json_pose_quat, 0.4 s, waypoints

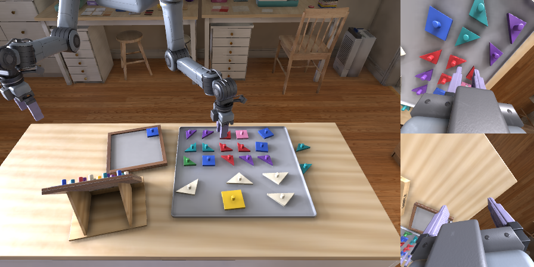R 581 -50 209, 0 0 -100, -16 -99 0, 94. L 231 561 67, 0 0 -100, -71 -71 1, 27. Camera 952 838 788, -64 -34 -69, -45 89 -1
{"right": {"position": [0.581, -0.050, 0.209], "rotation": [0.002, -0.997, 0.081, 0.000], "gripper": 0.094}, "left": {"position": [0.231, 0.561, 0.067], "rotation": [0.003, 0.924, -0.382, -0.001], "gripper": 0.027}}

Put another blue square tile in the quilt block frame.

{"left": {"position": [0.184, 0.719, 0.052], "rotation": [0.000, 0.914, -0.406, -0.002]}}
